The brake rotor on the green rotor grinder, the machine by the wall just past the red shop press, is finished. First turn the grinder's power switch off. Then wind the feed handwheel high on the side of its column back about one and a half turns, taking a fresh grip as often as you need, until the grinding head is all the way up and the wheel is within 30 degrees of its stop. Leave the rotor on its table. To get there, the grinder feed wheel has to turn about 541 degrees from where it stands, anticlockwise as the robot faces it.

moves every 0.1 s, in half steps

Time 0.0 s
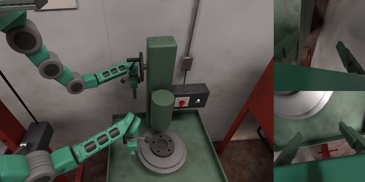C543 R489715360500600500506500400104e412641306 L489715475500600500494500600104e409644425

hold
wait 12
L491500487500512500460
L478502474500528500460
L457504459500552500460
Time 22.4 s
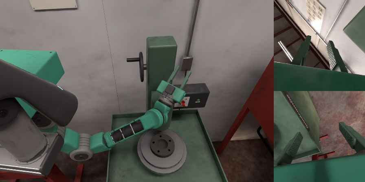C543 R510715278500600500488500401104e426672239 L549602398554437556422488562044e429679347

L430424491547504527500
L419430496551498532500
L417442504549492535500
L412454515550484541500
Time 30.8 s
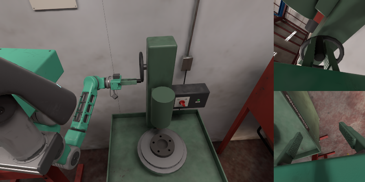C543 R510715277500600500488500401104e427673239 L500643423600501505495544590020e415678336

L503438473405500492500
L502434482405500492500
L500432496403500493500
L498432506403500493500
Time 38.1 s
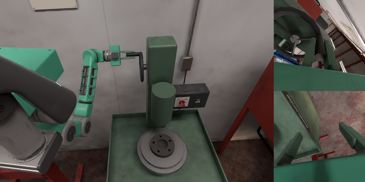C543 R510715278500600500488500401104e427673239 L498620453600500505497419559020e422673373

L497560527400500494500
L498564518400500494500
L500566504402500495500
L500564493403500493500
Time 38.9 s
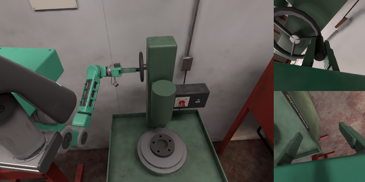C543 R510715278500600500488500401104e427673239 L498644449600500505495550586020e419676360

L503530443403500493500
L505520437403500493500
L504506434403502493500
L504496434401502492500
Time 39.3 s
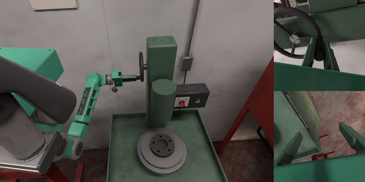C543 R510715277500600500488500401104e427673239 L499649436600500506498595531020e417677346

L505482437403502493500
L505472439403500493500
L504460446401500492500
L503452454403502493500
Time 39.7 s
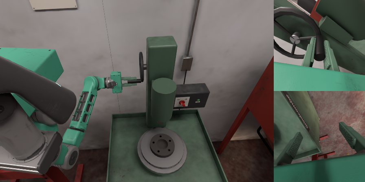C543 R510715277500600500488500401104e427673239 L500643424600500506502591459020e414674335

L502444463405502492500
L503438473405502492500
L501444484419502494500
L500456493439500495500
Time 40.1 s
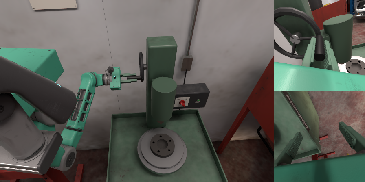C543 R510715277500600500488500401104e427673239 L500632419600500505505548413020e413670332

L500474500466500498500
L500488500489500498500
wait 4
L499494502
hold
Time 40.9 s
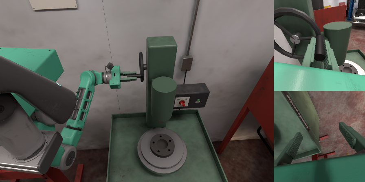C543 R510715277500600500488500401104e427673239 L500630419600500505505539408020e413669333

hold
L498494503501500498540
L496494502501500498540
L493494503503500499540
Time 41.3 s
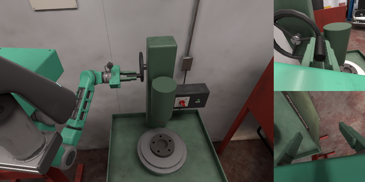C543 R510715277500600500488500401104e427673239 L499629419600500505505539408025e414669333

L489500502503500499540
L478504498500500500540
L460504496500500500540
L438502497500500500540
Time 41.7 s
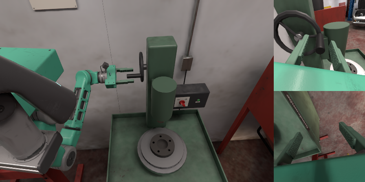C543 R510715278500600500488500401104e427673239 L494629419600500506505540409055e414669331

L422502496500502500535
L419502494
L425502495
L446502496
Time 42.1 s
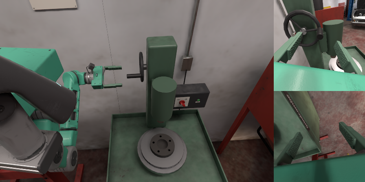C543 R510715278500600500488500401104e427673239 L476629418600500505505540409090e417668328

L462502497
L481500500
hold
L500500500
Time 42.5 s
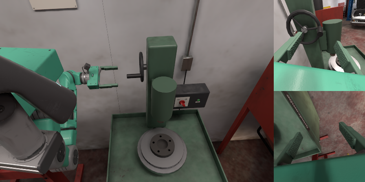C543 R510715278500600500488500401104e427673239 L473629418600500505504540408090e419668329

hold
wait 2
L500502500
hold
L500502500
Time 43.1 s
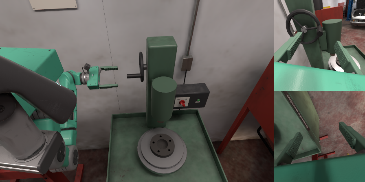C543 R510715278500600500488500401104e427673239 L473630418600500505504540408090e419668329

hold
hold
hold
hold
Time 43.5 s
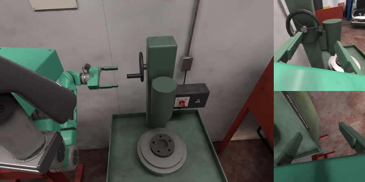C543 R510715278500600500488500401104e427673239 L473630418600500505504540408090e419668328

hold
hold
hold
hold
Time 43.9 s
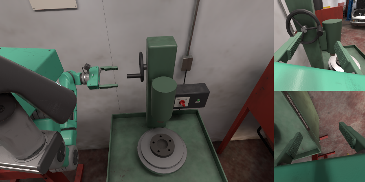C543 R510715278500600500488500401104e427673239 L473630418600500505504540408090e419668328

done
